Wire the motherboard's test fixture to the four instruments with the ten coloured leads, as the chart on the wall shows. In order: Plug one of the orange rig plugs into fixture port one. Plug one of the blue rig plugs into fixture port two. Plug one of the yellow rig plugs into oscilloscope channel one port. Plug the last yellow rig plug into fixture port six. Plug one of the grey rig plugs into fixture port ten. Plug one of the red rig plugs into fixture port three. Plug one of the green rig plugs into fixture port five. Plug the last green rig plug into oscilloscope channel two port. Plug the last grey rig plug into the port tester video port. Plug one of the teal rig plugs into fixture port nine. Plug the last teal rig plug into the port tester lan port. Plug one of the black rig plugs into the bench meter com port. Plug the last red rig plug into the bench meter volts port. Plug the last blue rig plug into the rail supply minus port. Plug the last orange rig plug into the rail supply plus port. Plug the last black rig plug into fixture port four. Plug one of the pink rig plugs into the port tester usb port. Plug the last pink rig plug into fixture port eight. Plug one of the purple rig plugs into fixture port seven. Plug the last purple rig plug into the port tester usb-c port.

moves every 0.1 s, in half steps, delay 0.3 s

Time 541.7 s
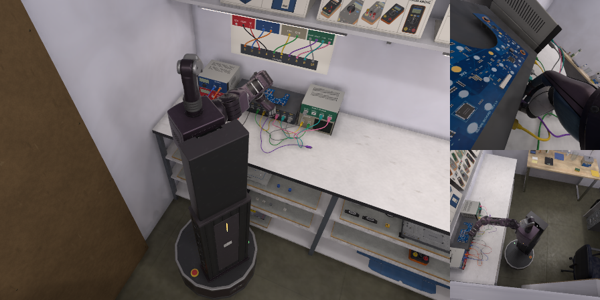C550 R553823587508600500588493453007t511530604i518550605m503550606r490544603l477545592e532735549

R485498474
R492500485
hold
hold
R498498498
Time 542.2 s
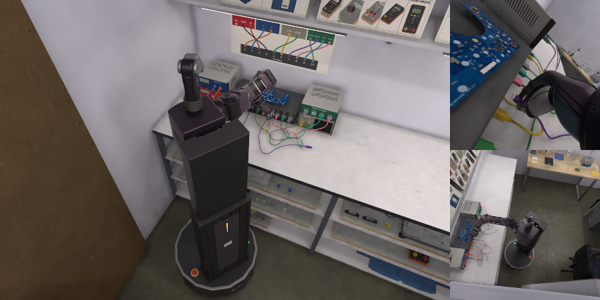C550 R550823582508600500588493453007t513530604i518550605m503550606r490543602l477545592e536733547

hold
R500498502498500500500
R503498508496502502500
R508500515494502503500
R510500519494500503500
R510500517494500501500
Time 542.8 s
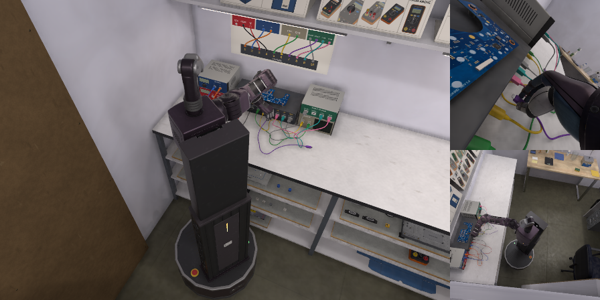C550 R550823581508600500588493453007t513530604i518550605m503550606r490543602l477545592e536733547

R506500511496500501500
R503498508
R503498508
R503498508
R503498506
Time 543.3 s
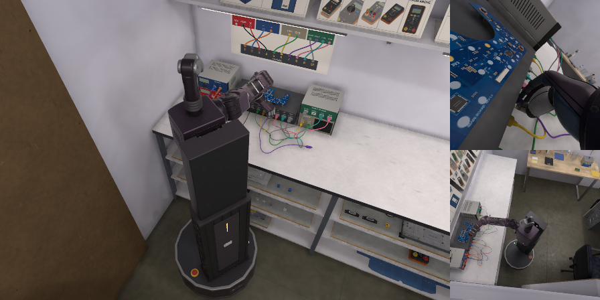C550 R552824585506600495588492453007t513530604i518550605m503550606r490543602l477545592e532735549

R503498506
R505498507
hold
hold
hold
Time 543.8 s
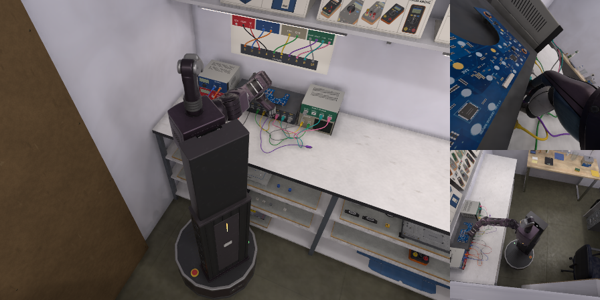C550 R553824587506600494588492453007t512530604i518550605m503550606r490543602l477545592e531737550

R500498502
R495498495
R489498481
R484498470
R484498468
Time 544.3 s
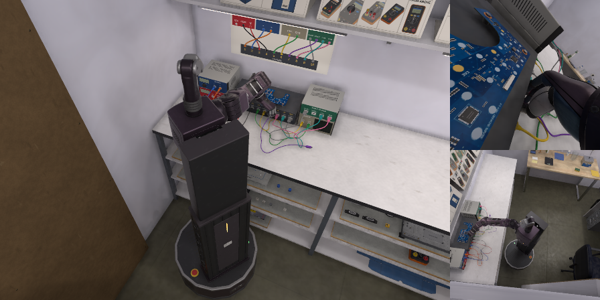C550 R553823587506600494588492453008t511530604i518550605m503550606r489544603l477545592e531737550

R486498474
R492498485
hold
hold
hold
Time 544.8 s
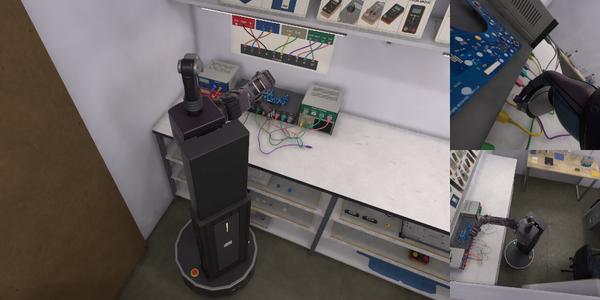C550 R551824582506600495588492453007t512530604i518550605m503550606r490544602l477545592e535734548

R493482491501500510500
R482466482503502522500
R462454475508506531500
R441452467511508535500
R418460458511516535500
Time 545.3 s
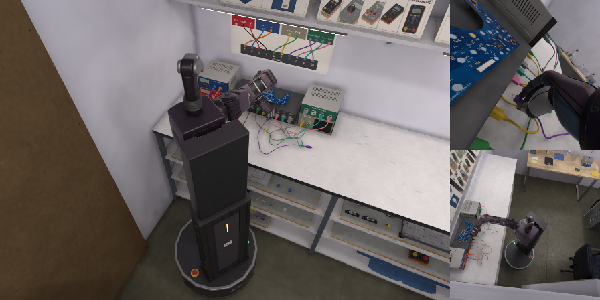C550 R549822580502600495588496453007t512530604i518550605m503550606r490544602l477545592e536733547

R401472448508526533500
R393490439503536524500
R396506427496544515500
R412522413488552502500e486506514
R433534402481558492500e477514521
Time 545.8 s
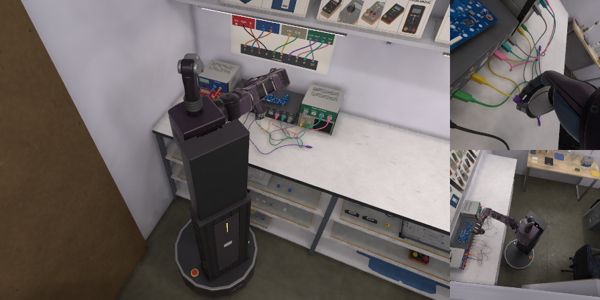C550 R531813571476597506578523442007t512530604i518550605m503550606r490543602l477545592e549724537

R460546396477560479500e471524524
R482556395474558469500e467534524
R501560411477546465500e463538525
R508558434482532468500
R509550459487514475500
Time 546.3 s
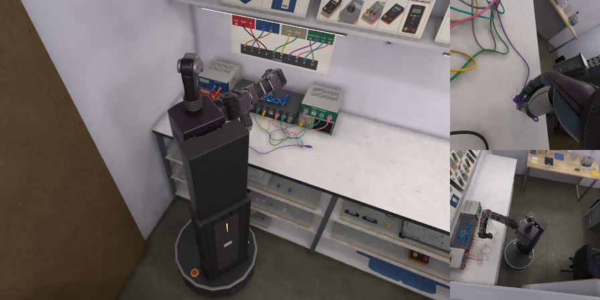C550 R515820549484599504545511411007t512530604i518550605m503550606r490543602l477545592e546726540

R505538479492502485500
R503522492495498493500
hold
hold
R498500498
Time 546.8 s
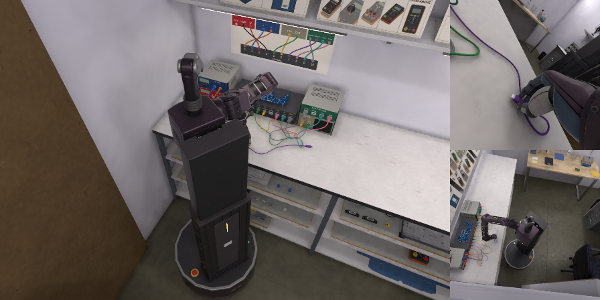C550 R517832537505600494528492404007t512530604i518550605m503550606r490543602l477545592e537736546

hold
Rt503521492i499489496m501492497r500501500l500501500
Rt501508497i499497499m501500499r499508501l499506500
Rt500493500i500507500m500508499r500515501l499512500
Rt500488500i500510500m500508499r500517500l500515500
Rt500486501i500511500m500510500r500511499
Ri500506500m500506500l501507500
